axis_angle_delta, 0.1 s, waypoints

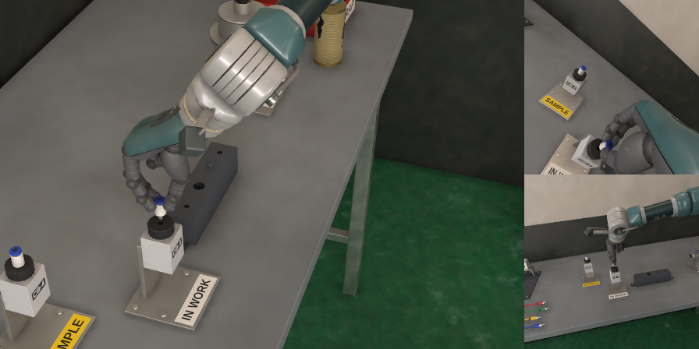R 639 32 171, 0 0 -100, 98 -19 0, 6, tips 15 35 124, 23 55 125, 6 57 125, -10 43 56, -22 42 52. Base. Camera 414 777 836, 10 -77 -63, -99 -14 1

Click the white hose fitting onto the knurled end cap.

position: 0.1 0.0 -0.5; gripper: 0.0; thumb: 0.1 0.9 -0.3; index: 0.0 -0.3 0.0; middle: 0.0 -0.3 -0.2; ring: 0.0 -0.1 0.0; little: 0.0 0.0 0.0
base: 0.0 0.0 0.0
